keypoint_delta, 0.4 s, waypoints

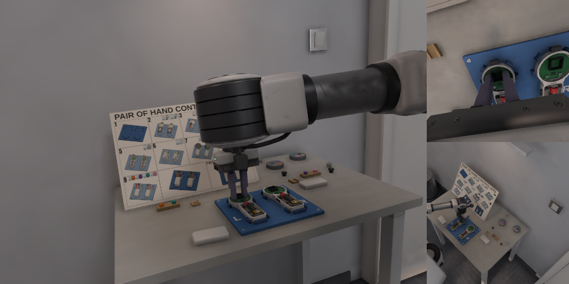R 39 325 731, 2 100 -6, 95 0 32, 20. Base. Camera 361, -2 23 97, 100 9 0

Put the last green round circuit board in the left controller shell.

R503502493517500516479500504 B500500500
